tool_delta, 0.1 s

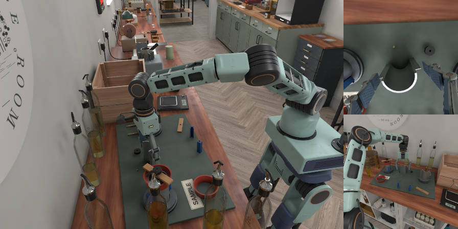R -104 614 665, 0 100 0, -46 0 89, 107. Base. Camera 691, -2 56 83, 100 3 0

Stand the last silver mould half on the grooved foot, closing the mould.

R500500500500500500460 B500500500
